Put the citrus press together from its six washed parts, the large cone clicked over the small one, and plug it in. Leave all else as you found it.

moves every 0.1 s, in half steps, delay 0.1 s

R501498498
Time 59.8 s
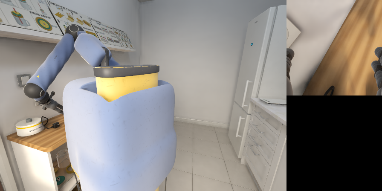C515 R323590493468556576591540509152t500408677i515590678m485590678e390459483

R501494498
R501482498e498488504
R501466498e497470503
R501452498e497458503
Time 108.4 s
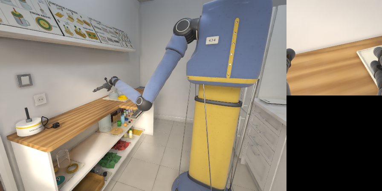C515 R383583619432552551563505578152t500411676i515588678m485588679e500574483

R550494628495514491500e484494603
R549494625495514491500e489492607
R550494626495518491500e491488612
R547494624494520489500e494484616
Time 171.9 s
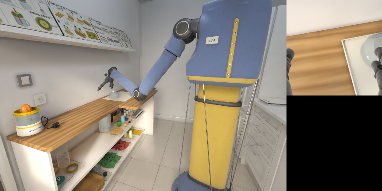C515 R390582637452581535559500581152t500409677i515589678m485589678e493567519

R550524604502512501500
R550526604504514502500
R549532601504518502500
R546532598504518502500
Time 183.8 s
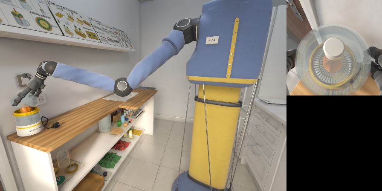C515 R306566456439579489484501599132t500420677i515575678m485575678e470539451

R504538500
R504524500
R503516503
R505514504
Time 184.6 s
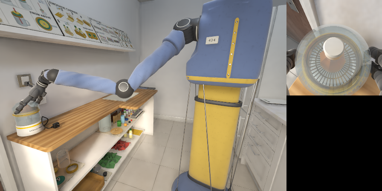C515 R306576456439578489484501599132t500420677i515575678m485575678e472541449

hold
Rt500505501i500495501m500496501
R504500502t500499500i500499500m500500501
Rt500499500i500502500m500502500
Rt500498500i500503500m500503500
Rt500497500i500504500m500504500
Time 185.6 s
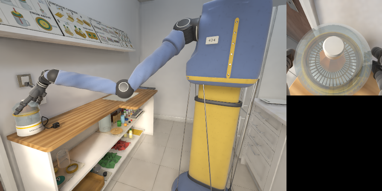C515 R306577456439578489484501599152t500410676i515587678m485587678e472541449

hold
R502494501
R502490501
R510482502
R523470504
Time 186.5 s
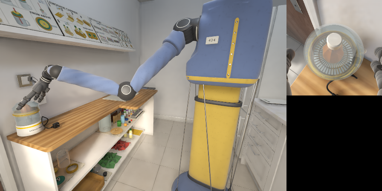C515 R314567457439578489484501599152t500410676i515589678m485589678e476546450

R541450507
R532458506
R522472505
R510484502
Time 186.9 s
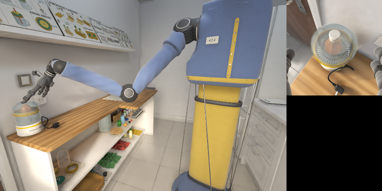C515 R321559458439578489484501599152t500410676i515589678m485589678e478550455

hold
hold
hold
B497498501
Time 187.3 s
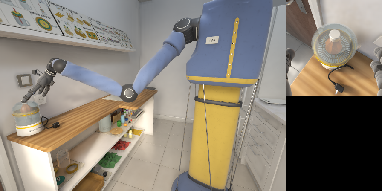C515 R321559458439579489484501599152t500410676i515589678m485589678e478550455

B490494503
B479487507
B469481511
B460475515
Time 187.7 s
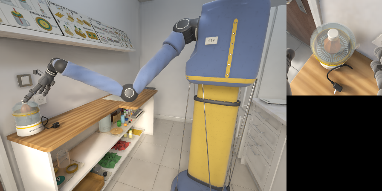C515 R321559461439579488482501598152t500410676i515589678m485589678e478550462

B452470517
B448467518
B445465519
B445465520
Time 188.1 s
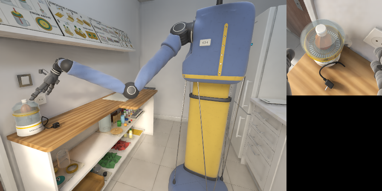C515 R322558471440579485477501597152t500410676i515589678m485589678e479550479

B449468518
B454471516
B460475514
B469481510
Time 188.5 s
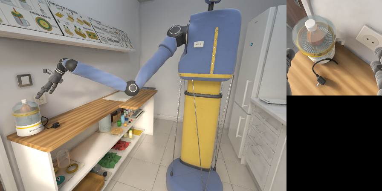C515 R323558479441579482472501596152t500410676i515589678m485589678e479550495

B480488506
hold
hold
hold
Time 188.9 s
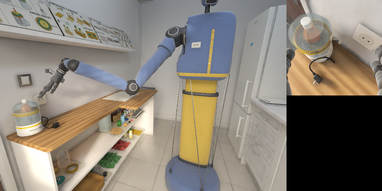C515 R323558481441579481471501596152t500410676i515589678m485589678e479550499

hold
hold
hold
hold
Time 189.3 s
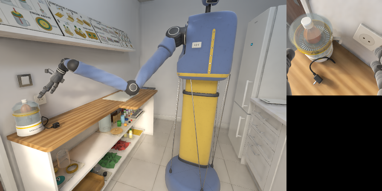C515 R323558482441579481471501596152t500410676i515589678m485589678e479550499

hold
hold
R515502496499502493500t500509500i500491500m500492500
R529510494497506483500t500512500i500488500m500488500
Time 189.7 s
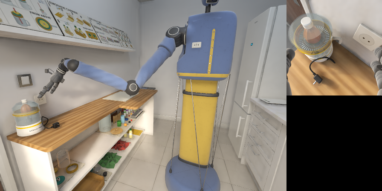C515 R324559481442580481471502596152t500412677i515586678m485587679e479550500

R541518492495510472500t500512500i500488500m500489500
R549524489494512464500t500508500i500489500m500490500
R553528489494512460500t500506500i500488500m500489500
R553528489495512458500t500505500i500488500m500489500
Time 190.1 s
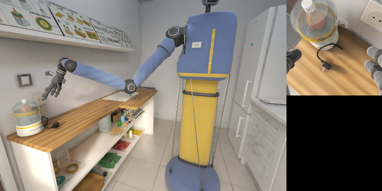C515 R334565478460590483481511598123t500425677i515570678m485572679e472549512

R547530488495512458500t500506500i500488500m500490500
R538534489492512459500t500507500i500488500m500489500
R529540489492510459500t500508500i500488500m500489500
R520546489492510464500t500508500i500488500m500489500
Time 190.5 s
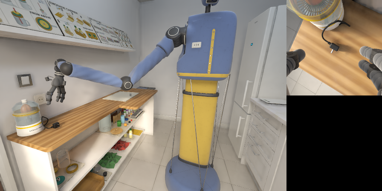C515 R343574476485597482495518598102t500433677i515556678m485559679e464543519

R506554492494510469500t500509500i500488500m500489500
R493562490495508472500t500509500i500488500m500489500
R482564492497508477500t500509500i500490500m500488500
R476562494497508481500t500509500i500495500m500489500
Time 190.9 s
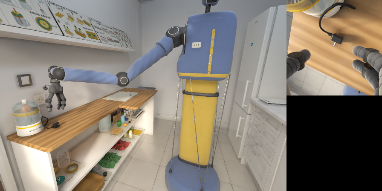C515 R341588474505598479505521598078t500444677i515542678m485546679e458531510

R477554496498506484500t500509500i500496500m500495500
R485538495499504488500t500511500m500496500
R494516499t500506500i500499500m500499500
R502500501500502500500t500506499i500494499m500493499
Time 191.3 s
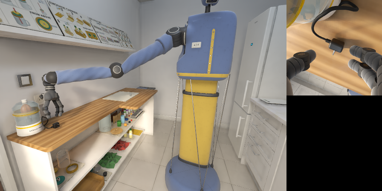C515 R337598472514596477510522597062t500455677i515539678m485539679e450516505

Rt500503500i500499500m500499500
Rt500508499i500495499m500494499
Rt500503500i500502500m500502500
hold
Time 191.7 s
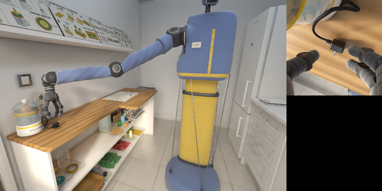C515 R337598472514596477511521597052t500461676i515536678m485535678e450516505

R504494506
R506494507
hold
R506494505
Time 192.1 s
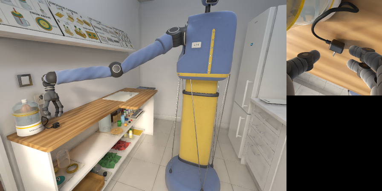C515 R337598472514596477511521597055t500460676i515538678m485538678e450516505

hold
hold
R504514500
R502536495
R503548493500502500500
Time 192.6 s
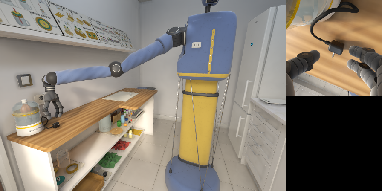C515 R337602472514596477511521597055t500460676i515538678m485538678e449514505

R505544498
R506534501
R507524503
R506510505501500503500
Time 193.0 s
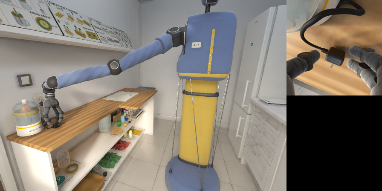C515 R337611471514596477511521597055t500460676i515538678m485538678e448511505

hold
hold
hold
hold
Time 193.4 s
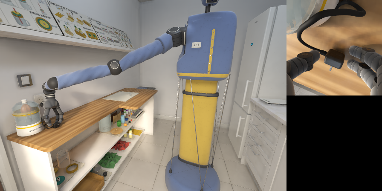C515 R337612471514596477511521597055t500460676i515538678m485538678e448511505

R509494504
R512492503
hold
hold
hold
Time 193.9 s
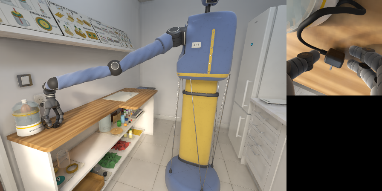C515 R337612471514596477511521597055t500460676i515538678m485538678e449512505

R507494503t500504500i500496500m500496500
R507496503t500505500m500495500
R507496503i500496500m500495500
R507496503500498500500t500505500i500496500m500495500
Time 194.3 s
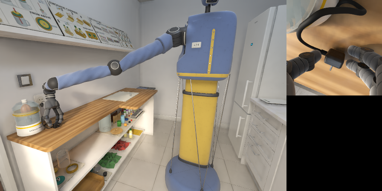C515 R337612470514596477511521597047t500464676i515534678m485534678e448512505

R507496503t500505500i500496500m500495500
R507496503500500500500t500505500i500496500m500495500
Rt500505500i500496500m500495500
Rt500505500i500496500m500499500
